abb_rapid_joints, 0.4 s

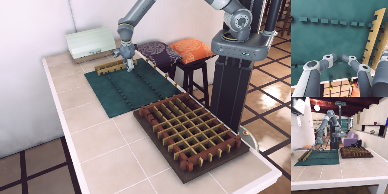R joints 58 45 -3 92 -25 45 61, 331 -560 97, -11 -16 -98, -53 -83 19, 13, tips 0 -19 176, 30 125 157, 0 17 178, -30 124 157. Torso joints 862. Base. Camera 1379 244 794, -68 -45 -58, -51 86 -6
MoveAbsJ [57.7,45.0,-2.8,92.1,-24.6,45.4,61.0], vmax, fine, tool0;
g_MoveTo 12.6;
Set_thumb [0.0,-19.2,175.9];
Set_index [30.3,124.8,157.0];
Set_middle [0.0,16.7,178.2];
Set_ring [-30.3,124.5,157.0];
Set_torso [862.4];
Set_base [0.0,0.0,0.0];

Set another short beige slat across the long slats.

MoveAbsJ [65.3,51.9,-2.9,78.5,-24.4,50.8,50.1], vmax, fine, tool0;
g_MoveTo 12.8;
Set_thumb [0.0,-19.1,176.0];
Set_index [30.3,124.1,157.0];
Set_middle [0.0,16.6,178.2];
Set_ring [-30.3,125.0,157.4];
